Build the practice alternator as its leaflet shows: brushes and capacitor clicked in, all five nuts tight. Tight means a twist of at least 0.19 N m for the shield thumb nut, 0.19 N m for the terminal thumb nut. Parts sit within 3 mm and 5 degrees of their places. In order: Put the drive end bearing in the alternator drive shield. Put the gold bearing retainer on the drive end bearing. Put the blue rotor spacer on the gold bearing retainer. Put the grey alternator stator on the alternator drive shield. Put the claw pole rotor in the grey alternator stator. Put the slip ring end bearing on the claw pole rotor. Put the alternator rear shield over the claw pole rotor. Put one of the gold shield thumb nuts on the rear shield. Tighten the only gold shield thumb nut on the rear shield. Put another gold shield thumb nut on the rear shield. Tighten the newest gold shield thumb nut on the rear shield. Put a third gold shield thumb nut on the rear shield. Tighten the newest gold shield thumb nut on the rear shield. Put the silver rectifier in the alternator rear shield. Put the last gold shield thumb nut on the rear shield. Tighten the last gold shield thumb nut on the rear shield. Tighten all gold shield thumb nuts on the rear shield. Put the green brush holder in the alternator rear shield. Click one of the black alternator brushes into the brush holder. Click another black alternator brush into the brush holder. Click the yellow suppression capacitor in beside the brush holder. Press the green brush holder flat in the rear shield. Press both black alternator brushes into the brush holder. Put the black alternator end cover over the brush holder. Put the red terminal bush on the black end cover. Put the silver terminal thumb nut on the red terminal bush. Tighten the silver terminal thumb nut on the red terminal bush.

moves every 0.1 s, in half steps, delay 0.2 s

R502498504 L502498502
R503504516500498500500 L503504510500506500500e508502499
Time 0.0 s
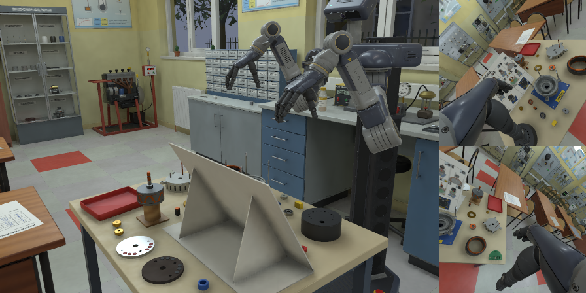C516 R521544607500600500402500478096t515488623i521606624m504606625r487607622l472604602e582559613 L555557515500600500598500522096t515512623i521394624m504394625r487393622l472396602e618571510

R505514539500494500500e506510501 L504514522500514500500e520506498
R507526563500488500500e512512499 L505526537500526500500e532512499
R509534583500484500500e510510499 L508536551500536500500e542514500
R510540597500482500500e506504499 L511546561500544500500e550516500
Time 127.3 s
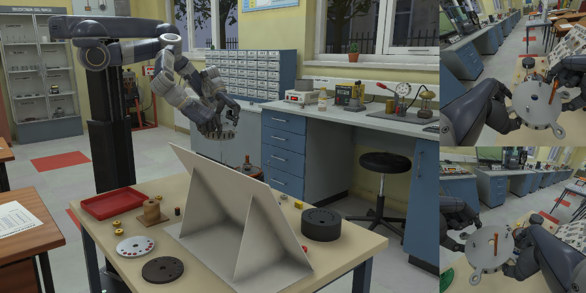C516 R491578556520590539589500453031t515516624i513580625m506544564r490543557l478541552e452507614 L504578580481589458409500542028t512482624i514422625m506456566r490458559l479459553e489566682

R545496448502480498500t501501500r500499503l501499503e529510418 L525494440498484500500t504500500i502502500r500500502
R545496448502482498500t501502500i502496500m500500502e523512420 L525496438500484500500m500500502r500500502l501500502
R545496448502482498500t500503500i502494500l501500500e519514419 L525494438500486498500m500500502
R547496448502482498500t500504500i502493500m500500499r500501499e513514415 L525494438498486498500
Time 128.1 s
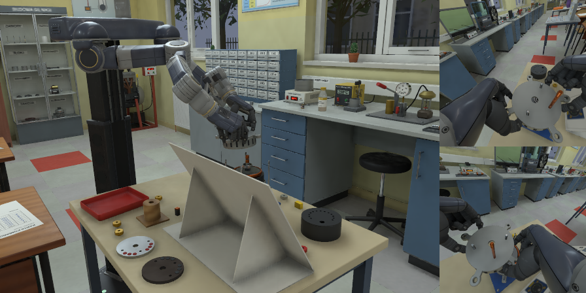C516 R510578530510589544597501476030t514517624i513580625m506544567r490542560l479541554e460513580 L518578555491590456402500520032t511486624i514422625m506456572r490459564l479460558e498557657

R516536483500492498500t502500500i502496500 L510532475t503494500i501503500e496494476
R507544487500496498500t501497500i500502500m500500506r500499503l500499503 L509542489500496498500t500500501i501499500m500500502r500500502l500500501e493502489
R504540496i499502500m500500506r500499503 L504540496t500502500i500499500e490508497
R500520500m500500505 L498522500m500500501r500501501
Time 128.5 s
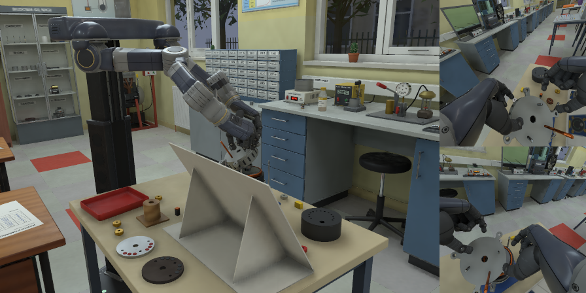C516 R516584524508588546599500483027t515518624i516576625m506544568r490542561l478540555e459519569 L521583548494590456401500514027t515482624i515423625m506456573r490459564l479461558e497556651

Rr500500502l500500502 L498504502t500501500
Rr500500502
R498498502r500500502 L498498502
R496494498l501500501 L499496506
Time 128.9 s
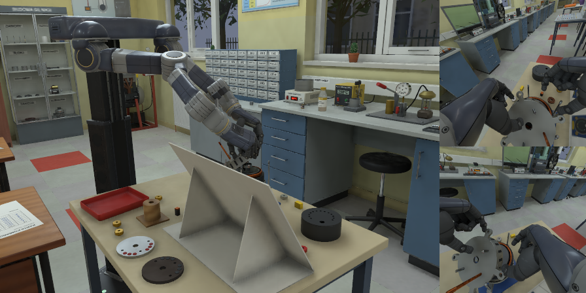C516 R516588523508588547599500483031t515515624i515578625m506544574r490541564l478540558e458520568 L522588547495590456401501513031t515485624i515422625m506457574r490460566l479461559e496557652

R497486492r500500501 L503490516
R497476490 L502482518
R497470492 L501472512
R492468497498500496500 L499462510498500498500
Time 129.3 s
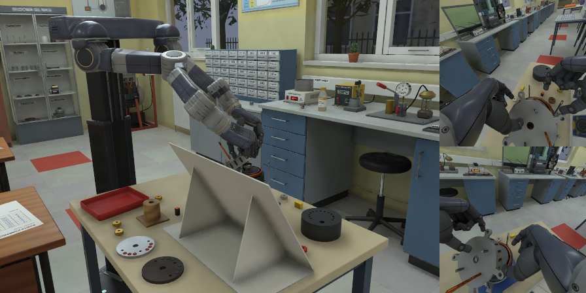C516 R516587522508588546599500483031t515515624i515578625m506544574r490541565l479539559e458520568 L522587549495590456401501513030t515485624i515422625m506457574r490460566l479461559e496558653

R488470505495500492500 L497458512496500496500
R485474513491498483500 L492466519493500489500
R478482518488496477500 L489480531486500479500e490522541
R474490522484496473500e503492534 L485494539482498472500e479536556
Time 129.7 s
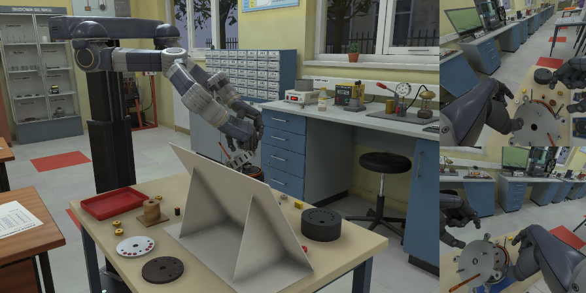C516 R515581521511589545599497483031t515515624i515578625m506544574r490541566l479539559e459517570 L522580551496589455401503513030t515485624i515422625m506457574r490460566l479461559e497557654

R472494524483496470500e503496532 L482500541480498472500
R472500520482496472500e502504526 L479510536480498472500e455550556
R473506516482496472500 L475522530482498472500
R473514514482496472500 L470532521484500475500
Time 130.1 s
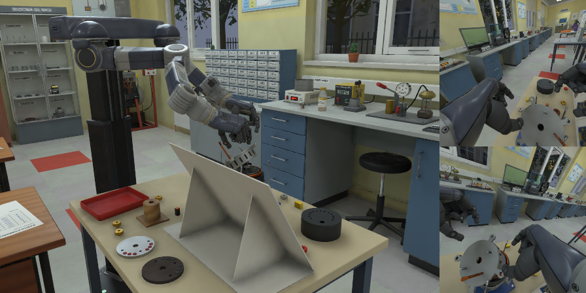C516 R511578525527590535596475487031t515515624i515578625m506544574r490541566l479539559e460515578 L520577558512582444403522511030t515485624i515422625m506457574r490460566l479461559e493565665

R471520514482496472500 L469544515486500477500
R473518512484496475500 L469544511486498479500
R477516510486498479500e498520500 L471544512486498479500e444528523
R483510507489498485500 L473540512488498481500e456518520
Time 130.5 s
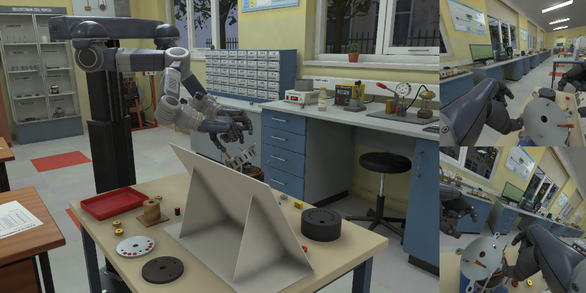C516 R506581528545586524589455495031t515515624i515578625m506544574r490541566l479539559e460519582 L516583563527571435409541506030t515485624i515422625m506457574r490460566l479461559e480575675

L477534510489500483500
R498500500 L484522505493500489500
hold
L498500502
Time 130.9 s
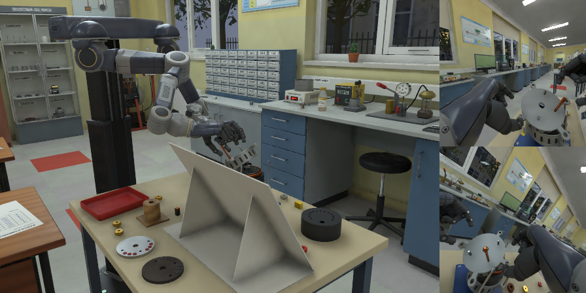C516 R503583529554582518583445500031t515515624i515578625m506544574r490541566l479539559e459522583 L510592565538559428416555501030t515485624i515422625m506457574r490460566l479461559e468580680

hold
hold
hold
hold
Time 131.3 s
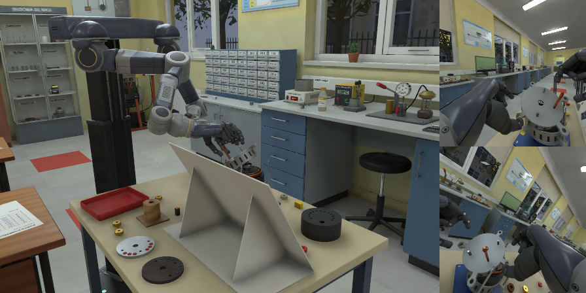C516 R503583529554582518584445500031t515515624i515578625m506544574r490541566l479539559e459522583 L510593565538558428416555500030t515485624i515422625m506457574r490460566l479461559e468580680

R500500504 L500500504
hold
hold
R498500502 L498500498
R504510504 L501506488500500498500
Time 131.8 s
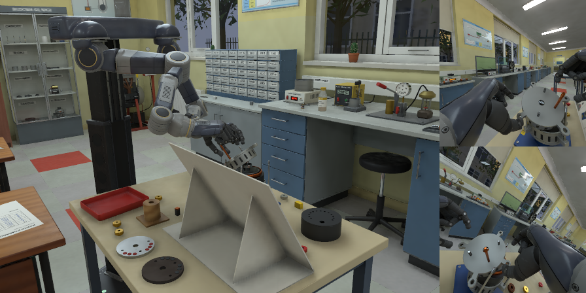C516 R503583529554582518584445500031t515515624i515578625m506544574r490541566l479539559e459522583 L510593566538558428416555500030t515485624i515422625m506457574r490460566l479461559e468580681

R512524505500502498500 L506512478
R516530501 L512518477
R516528495 L516524483
R517526493 L517526487
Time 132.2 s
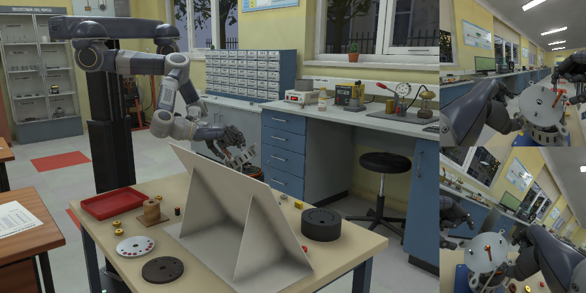C516 R506588530555582518583444499031t515515624i515578625m506544574r490541566l479539559e459525583 L511596562539558428417556500030t515485624i515422625m506457574r490460566l479461559e470580677

R514524495 L515524489
R510516503 L507512487
R505508510e500500502 L499502484
R502504518e501496506 L495496486
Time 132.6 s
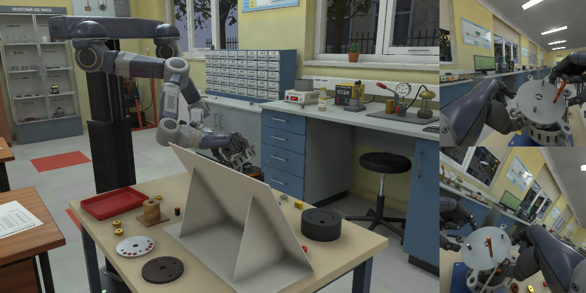C516 R509593529555582518583444499031t515515624i515578625m506544574r490541566l479539559e458528581 L515601558539558428417556500030t515485624i515422625m506457574r490460566l479461559e472579673

R500502518 L495494486
R500502522 L495492484
R502504524t502501500 L494492481
R502506520 L491494485t505497500
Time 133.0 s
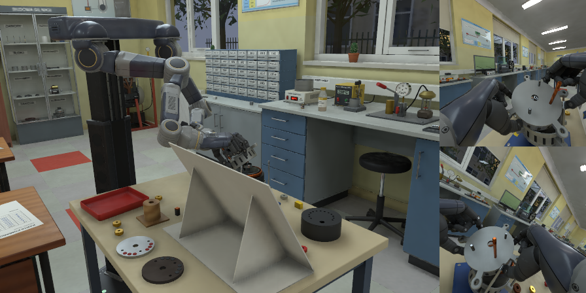C516 R510593531555582516583444499034t512514624i513581625m506544574r490541566l479539559e458527583 L515600556539558429417556500034t511487624i514420625m506457574r490460566l479461559e474578670

Rt506503501i503495501 Lt508496500i502504500
Rt507503501 Lt510495500i503505500
Rt508504501i504493501 Lt511494501
R503504516t509504500i504492500 Lt513494501i504506501
R503500516t510505500i505491500 L493492489t514493501i504507501
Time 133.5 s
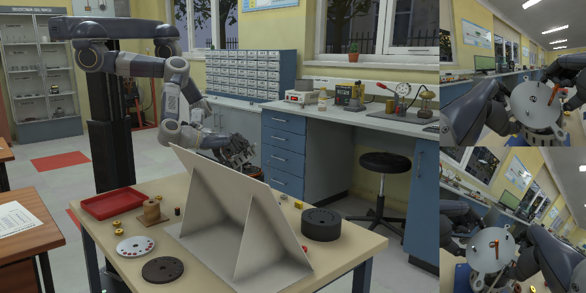C516 R510594532555582516583444498035t510513624i513583625m506544574r490541566l479539559e458527584 L515600555540558429417556499035t509488624i513418625m506457574r490460566l479461559e474578669

R502494518t510505500i504490500 L493486489t514492500
R502486518t511506500i504490500 L491476489498504498500t515491500i503508500
R502480518i504489500 L489468489t515490500
R502474518t512508499 L487462489498504500500t516489500
R502470518504496502500i504489499e503476508 L489456489500504502500t517488499i503508499e515490493
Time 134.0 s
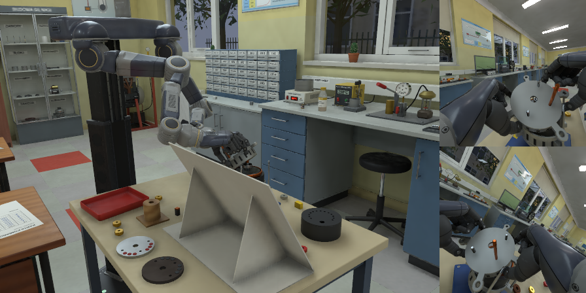C516 R510592531555582516583444498036t512512624i514582625m506544574r490541566l479539559e458526585 L515599555540559430417556500036t510489624i514419626m506457574r490460566l479461559e474578669

R505468516507496509500t512510499i504488499 L491452487503504508500t517487499i503509499e521486488
R509472515511494517500 L495454486507502515500t517486499e526486482
R513478513514494521500t512511499 L495456484508502519500t518485499e528484476
R515482511516496523500t512512499i503487499 L498460482508504523500t518484498e532478473
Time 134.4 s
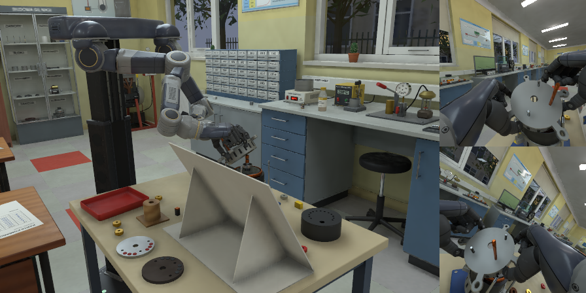C516 R510585531553583517584446497036t513512624i515580625m506544574r490541566l479539559e459521585 L515592555538562431415553501036t511489624i515420625m506457574r490460566l479461559e476577669

R513486511516496523500t513512499 L498464480510504523500t519483498i503509499
R513490509516496523500t513513499 L498466478510502523500t519482498
R516494505516496523500i503486499 L500470474510502523500
R516498503516496523500t514514499 L503474470510502523500t520481497
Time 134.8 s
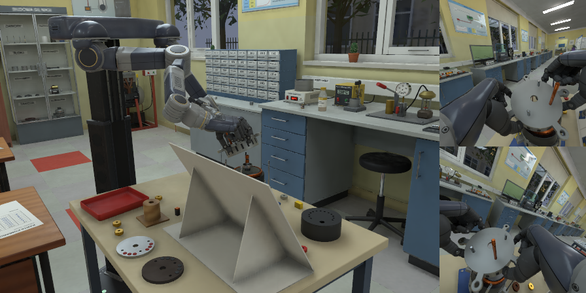C516 R512581529539589525592461493035t513512624i515581625m506544574r490541566l479539559e460516584 L516586554527573437408539506035t512489624i515420625m506457574r490460566l479461559e481573666

R518500504516496523500i503485499 L505478468510502521500i502511499
R518502504516498523500t514515499 L505480466510504521500t520480497
R516508505516502523500i503483498 L507484466510506521500t520480497
R513512507516504521500t515515499 L507490468508508521500t520479497
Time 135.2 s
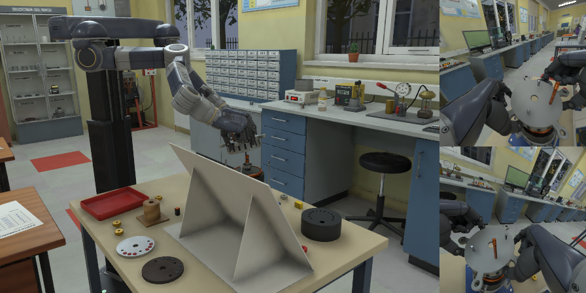C516 R515580525522591535598481490035t513513624i515581626m506544574r490541566l479539559e460515576 L518583551512584447402520509035t513488624i516420625m506457574r490460566l479461559e490565656

R511512509517504518500i503482498e496504472 L505492470506510519500i502513499
R509510513513504515500t516516498 L502492472505508514500t521479496
R506504519509502509500i504481497 L498492478501504508500t521479496i502514499e514476479
Ri504480497 L493492483t521479496
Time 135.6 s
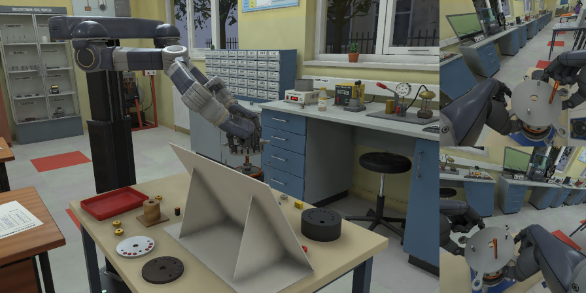C516 R516582522511590542599495484034t513513625i515581626m506544574r490541566l479539559e459516570 L521583547498589454401505515034t513487624i515419625m506457574r490460566l479461559e493561652

R504500526t516517498 Li502515499
Ri504479497 Lt522478496i502515499
R506502529t516517497 L491494485494500501500
R506510529t516518497i504478497 L490504481492498501500t522478495i502515498
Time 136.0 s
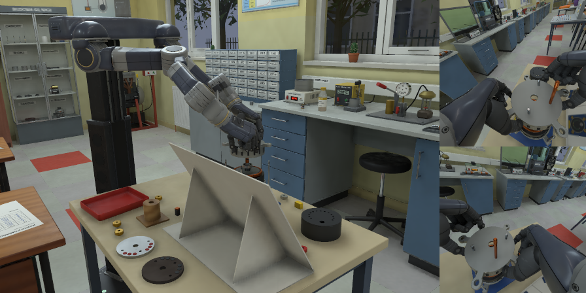C516 R516583520508590544598500482034t514513625i515581625m506544574r490541566l479539559e459516568 L521583546493590456401501517033t513486624i515420625m506457574r490460566l479461559e495558650

R507520531506494499500 L488514477492494501500i502516498
R507526533i504477497 L488520479
R507528535508494499500t516518497i504476496 L490518481t523478495
R505528537 L490518481t524478495i503516498
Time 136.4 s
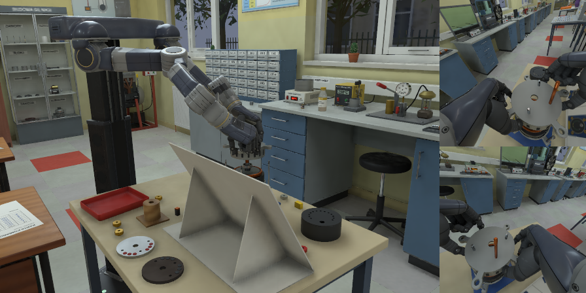C516 R517586520508590544598500482034t514514625i514582625m506544574r490541566l479539559e458518567 L521586546494589455401500515032t513486624i515420626m506457574r490460566l479461559e493560650

R505526537i505475496 L490518481i503517498
R507522537t517519497 L490514481t525478494
R507518537t517519496i505474495 L490508481494498499500t525477494
R505516537i505473495 L488506481
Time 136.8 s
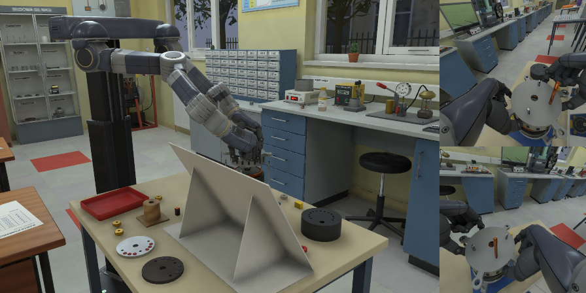C516 R517591520508589545598500483034t514514624i514582625m506544574r490541566l479539559e457522565 L521592546493589455401500515032t513486624i515420626m506457574r490460566l479461559e492562651

R505516537 L488508481i503517497
R505516537t518520496i505473495 L490508479i503518497
Ri505472495
Ri504471494 Lt523477494
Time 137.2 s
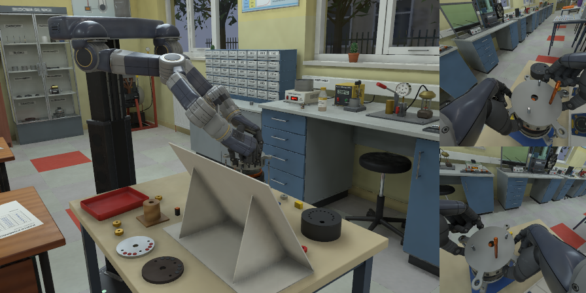C516 R517593520509589544598499482034t514514624i515582625m506544574r490541566l479539559e457523564 L521593546494589454401501514031t514485624i515421625m506457574r490460566l479461559e491563651

hold
Rt518521496i504470494
R505506537 L488500479t523476495
R505500535i504470494 L490492481t522476495
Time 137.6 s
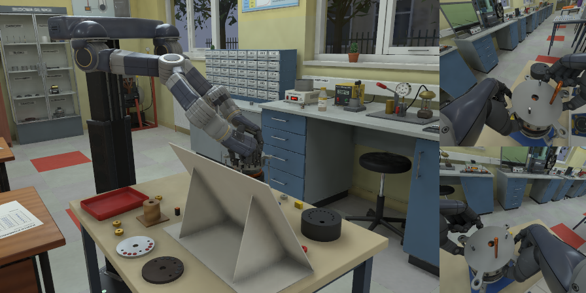C516 R517593520509589545598499482034t514514624i515581625m506544574r490541566l479539559e457523564 L522593546494589454401501514031t515485624i515422625m506457574r490460566l479461559e491562651

R505494537i504469494 L489488485
R503492538t518522497e504490518 L489486491t522476495i503516498
R501492538 L487486493
R501494536504494500500t517524496
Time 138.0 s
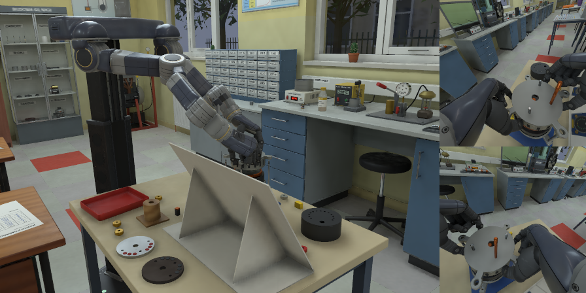C516 R517593520508589545598500483034t515513624i515580625m506544574r490541566l479539559e457522565 L522593546493589454401500514030t515484624i515422625m506457574r490460566l479461559e491563652

Ri505470493 Lt521478495i502516498
R505500533t515525495
Lt521481495i502514498
R507502533506490497500t513526495 L487492483496494498500t520481496
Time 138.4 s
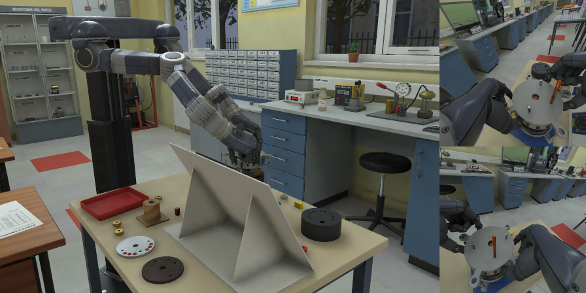C516 R516592520507589544599500483034t518513625i515579625m506544574r490541566l479539559e458521565 L521592548494589454401500514026t515482624i515424625m506457574r490460566l479461559e491563652

R509504531506484495500t512526495 L485492485496488496500t520482496i502513498
R508506529506484495500 L485496487496490496500i502512499e500494482
R506508527 L487502487t520483496i502511499
R504512528t511527494i504469492 L491504485
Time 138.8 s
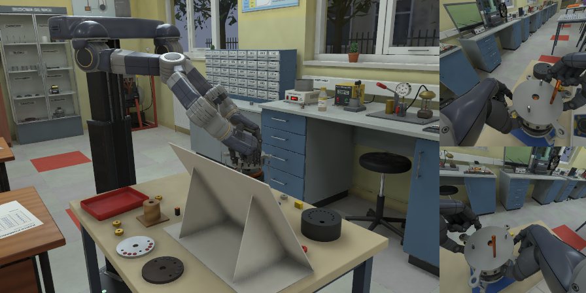C516 R517592520507589545599499487034t518513625i515580626m506544574r490541566l479539559e457522563 L521593548497589455400501509026t515482624i515424625m506457574r490460566l479461559e490563651

R503512530t510527494 L493506485t518484496i502510498
Lt518485496
R504502528t509526494 Lt518486497
Rt509527494 Li503509499
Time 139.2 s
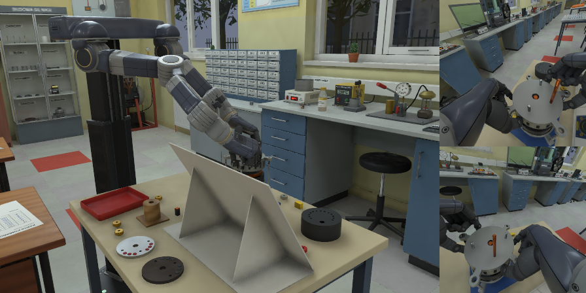C516 R518595520507589546599498489032t518514625i515579625m506544574r490541566l479539559e456524561 L520595548499589455400502507026t516481624i515424625m506457574r490460566l479461559e490564651

Rt509527494 L493494485t517487497
Rt508527494 Lt517488497i503508499
R501500530 L493494485494502499500i502508499
R497500530502498498500 L491496487492504497500t516489497i502507499
R499504530t508526494 L491500487t516489498
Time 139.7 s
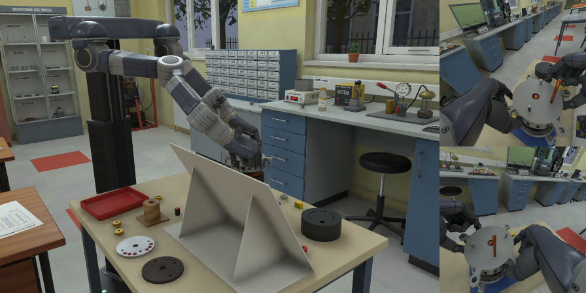C516 R517595520507589546599498489032t517515624i515579625m506544574r490541566l479539559e456524561 L520595548499589455400502507026t516481624i515424625m506457574r490460566l479461559e490564651

R501506530t508526495 L493502487t515490498i502506500
R502508528t508526495 L493502485496502500500
R502510528 L493502485t515491498i502506500
R502510528t508525495 L493502485i502505500
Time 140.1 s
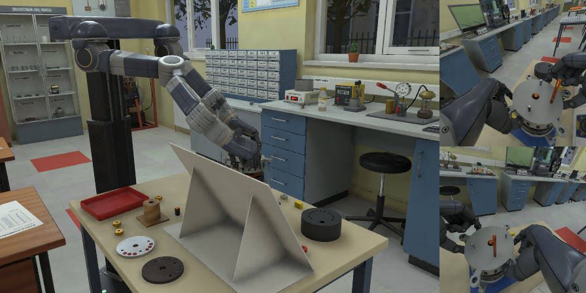C516 R517596520508589545599497488031t516516624i514579625m506544574r490541566l479539559e456525562 L520597548499589454400503509027t516482624i515424625m506457574r490460566l479461559e489565653

R504510528504496498500 L493504485t515492499
R504510528 L491504485t515492499i502504500
R501510530t508524495 L491504485t514492499
R502510528 L491502485i502503500
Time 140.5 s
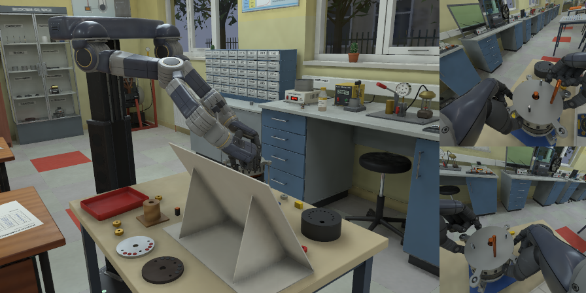C516 R517598520509589545599497487030t515516624i514579625m506544574r490541566l479539559e456526562 L520599548499589454400503509027t516483624i515424625m506457574r490460566l479461559e488566653

R504510528 L491502485t514493499i502502500
hold
Rt509523495 Lt513493499
Lt513494499i501501500
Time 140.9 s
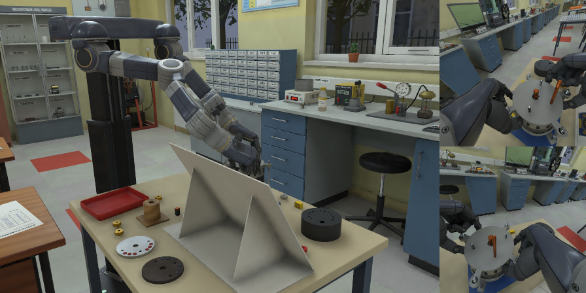C516 R517600520509589545599497487030t515516624i514579625m506544574r490541566l479539559e456527562 L520601548499589454400503509028t515483624i515424625m506457574r490460566l479461559e488566653

hold
Rt509520496i506472493 L493496487t513496499i502499500
R502502520t509517497i506475495 L494496495t513501499i502496500
R501502510t509516497 L495496506t513502499i502494500
R498500500t508515497i504476495 L499496516t511502500i502495500
R495498494t506513498i503479495 L500496524t508501500i501496500e502504520
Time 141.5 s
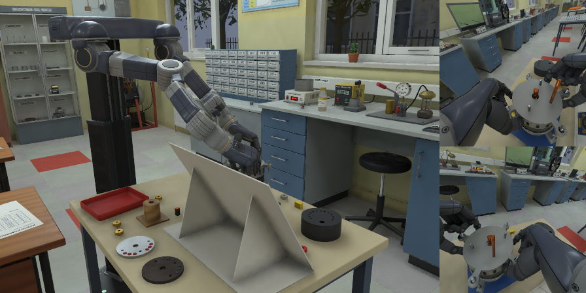C516 R517601520509589545599497487029t517517624i517578625m506544574r490541566l479539559e455528561 L520601548499588453400503509031t518485624i515421625m506457574r490460566l479461559e488566653

R494492497t504506499i502487497 L502492524t504501500i499499500
R496482500t499502500i501496499 L500486520t497501500
R500470498t496499500i500502501e499484486 L499474514t490502501
R500460496t495497500i500507502e501476490 L499464510t490502500i499501500
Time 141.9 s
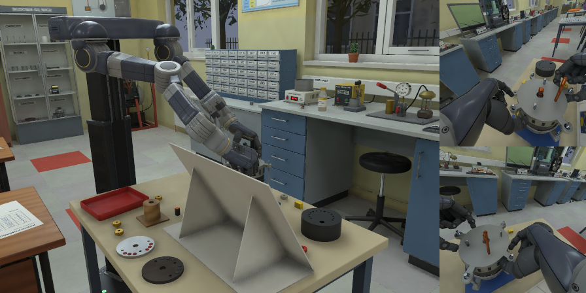C516 R517600517508588546599497489014t524524624i520561623m506544574r490541566l479539559e454528557 L520599552499588452401504509036t526487624i516416625m506457574r490460566l479461559e488568658

R499450494t494496500i499511502 L501454510t493501500
R495448494t495492501i497515502 L501450510t497501500
R496464496t496491501i496514501 L499466508
Rt498493500i496510500 L498486504
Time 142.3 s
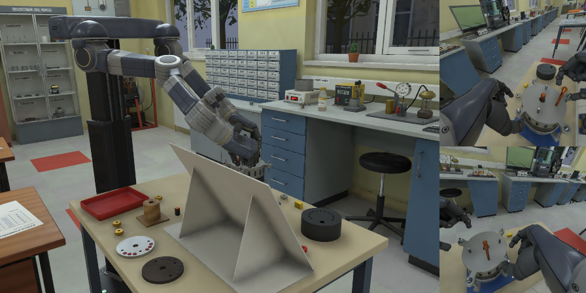C516 R517592516508588547599496489022t518520624i520570625m506544574r490541566l479539559e455524557 L521592554499588452400504509037t516489624i515417625m506457574r490460566l479461559e489566658

Rt499496500
hold
hold
hold
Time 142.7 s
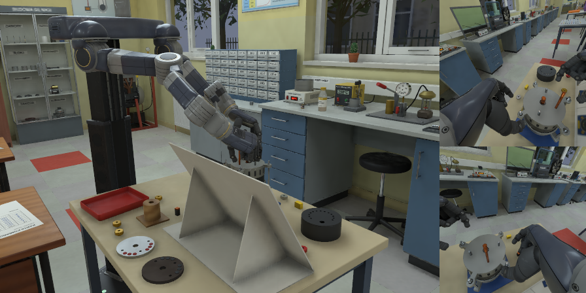C516 R517589515508588547599497489037t515511624i515583625m506544574r490541566l479539559e455522557 L521589555499588452401504509038t515490624i515417625m506457574r490460566l479461559e490566658

R490480503 L496496520502508496500
R477466506498500500500t500505500i500495500 L497494540507516493500
R452472516494498501500t500506500 L496492564509522489500e499510560
R427486526490496501500i500495500e516480550 L495490582511530485500e495510578
R407496530488496501500t500504500i500495500e513484555 L494490594516536483500e488508589
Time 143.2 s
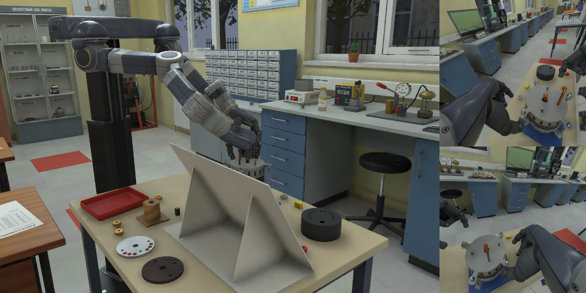C516 R513585516508589546599497489034t515513624i515580625m506544574r490541566l479539559e457518562 L520588560498589455402507517037t515490624i515417625m506457574r490460566l479461559e489567666

R395500531486496501500t500503500i500495500e509494553 L493490598517538485500e484502593
R389502528486494501500t500499500i500499500e506502547 L493488598517538485500e484492595
R389502524486494503500t500504500i500496500m500500499e503506536 L493488598517540485500e488480597
R388504516486494503500t500502500i500499500m500499500e500510524 L493490598517540487500e489468599
